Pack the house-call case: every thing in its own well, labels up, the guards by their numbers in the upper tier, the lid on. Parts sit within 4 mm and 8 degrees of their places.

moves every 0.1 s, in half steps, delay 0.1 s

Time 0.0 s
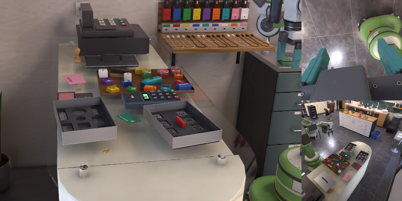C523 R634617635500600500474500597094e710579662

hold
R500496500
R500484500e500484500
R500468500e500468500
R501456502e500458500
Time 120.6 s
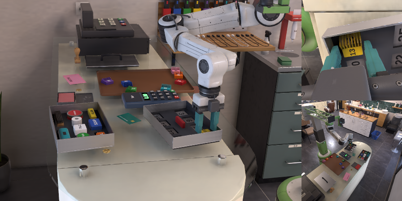C523 R550657566500600500407500464046e521589647

R487462515502512499500e495472516
R474484533500528500500e500490540
R450498567500554500500e507506583
R429500597500576500500e517506616
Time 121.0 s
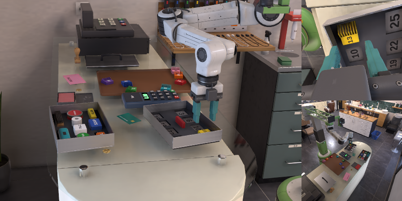C523 R547649569500600500404500473054e520584651

R424500617500588500500e529506637
R427500625500590500500e541506638
R435500627500590500500e553506635
R444500632502588499500
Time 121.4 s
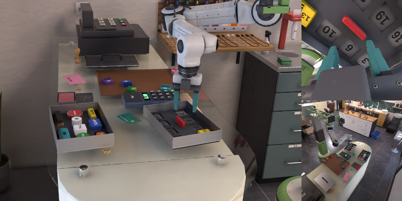C523 R532649592500600500405500532054e526585678

R451500637502588499500
R459500640501588502500
R468498643501590502500e593502608
R476498643502590499500e598498599
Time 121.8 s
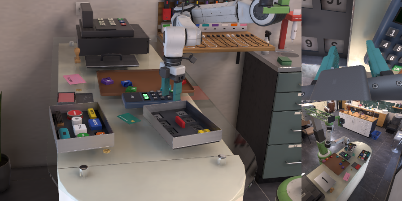C523 R521649621500600500445500583054e542587704

R485500646502588499500e607502590
R494500648502588499500e612506579
R503498648500590500500e619502571
R511498646500590500500
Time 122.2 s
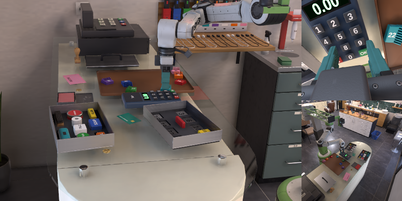C523 R518649652500600500507500600054e564588724

R519500644503588501500
R527500642502588499500
R537498640502588499500e619502529
R547498637502588499500e617498521
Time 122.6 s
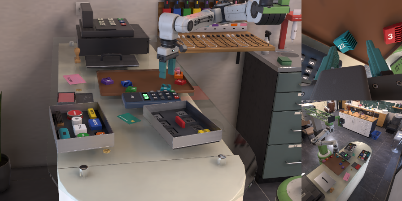C523 R521649682500600500567500574054e590589734

R554500634503588501500e614502511
R558500623500586500500e606506502
R547506591500566500500
R531512554500540500500
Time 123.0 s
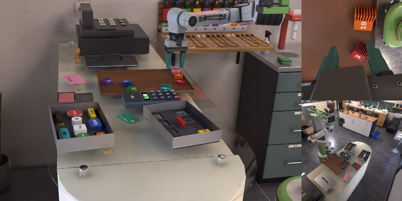C523 R532649710500600500598500519054e614590737

R514510524502518499500
hold
hold
hold
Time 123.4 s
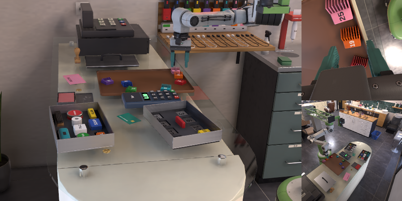C523 R537651718500600500600500500054e621592736

hold
R500512500
R500526500
R499538498
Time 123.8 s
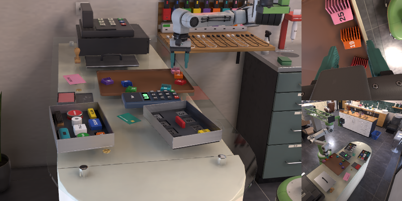C523 R537652718501600500600499500054e621592736

R500540500
R500534500
R500522500501500502481
R500512500
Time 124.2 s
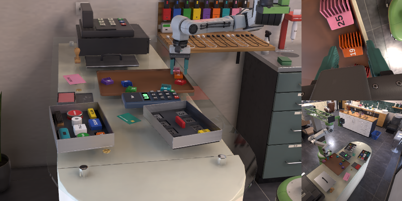C523 R537660718501600500600499500054e621597735

hold
hold
hold
hold
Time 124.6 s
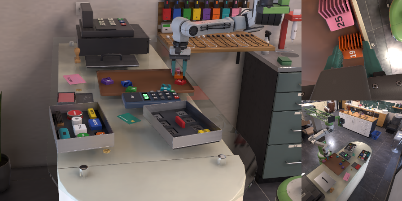C523 R537661718500600501600500500039e621598734

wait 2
R502482499e498482505
R500462496500498500500
R497442479498486501500
R491434455499466498500
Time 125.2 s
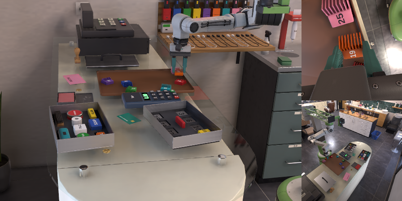C523 R537656717500600501600500502039e621595735

R485446414499434498500
R478468377500406500500e426472507
R475488358500392500500e405480502
R476496356500390500500e389490492
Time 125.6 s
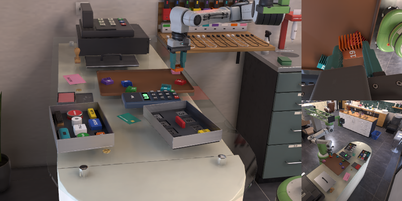C523 R533646697500600501585500553039e612588737

R476500356497390499500e380494483
R476500356497390499500e371492472
R476500356500390500500e362490459
R476500356500390500500
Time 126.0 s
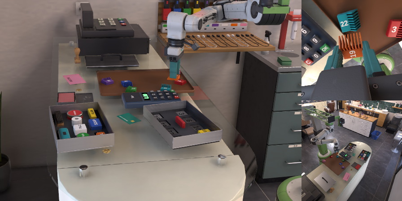C523 R528646667500600500520500598039e586586734

R474498357498390501500
R475498358498390501500
R477500358498390501500e374488402
R476500356500390500500e379480390
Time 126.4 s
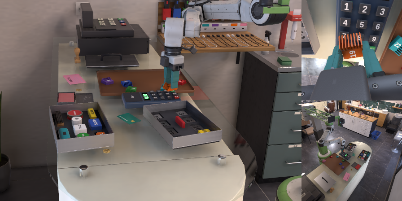C523 R523646636500600500443500582039e557584719

R474500357500390500500
R474498357498390501500
R477498358498390501500
R478500364498394501500
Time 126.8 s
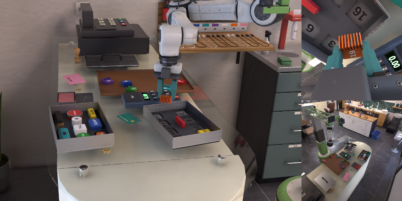C523 R517646606500600500401500515039e533581694

R482512395500420500500e458494396
R488524435500450500500e478500437
R495528471498476501500
R498526492
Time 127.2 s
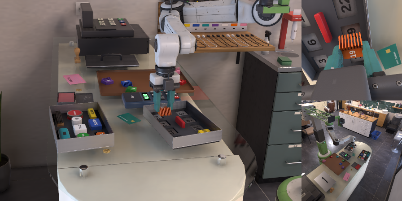C523 R514650586500600500406500465039e523580672

R501516502
hold
hold
hold
R500508500
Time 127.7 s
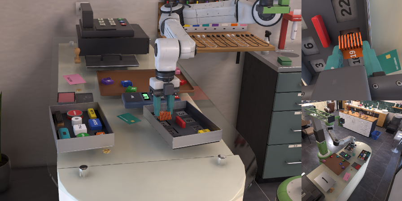C523 R514652586500600500407500464039e523582671

R500518500
R502526499
R500528500
R500524500
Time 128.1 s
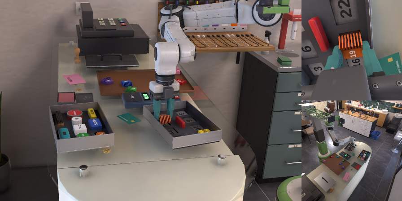C523 R514657586500600500407500464039e524584671

R500516500500500500510
R501508502500500500507
hold
hold
